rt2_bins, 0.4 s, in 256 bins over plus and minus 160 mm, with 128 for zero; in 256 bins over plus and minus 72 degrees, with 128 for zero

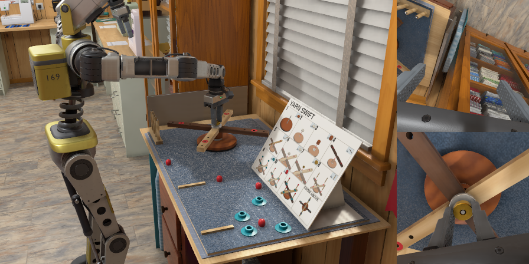R 553 -102 116, 0 0 -100, -91 -42 0, 27. L 324 340 437, 26 0 -97, 0 100 0, 110. Base. Camera -227 -1614 778, 38 84 -39, 90 -43 -2

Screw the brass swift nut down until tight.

0 129 128 128 128 128 117 255 128 128 128 128 128 128 0 128 128 128
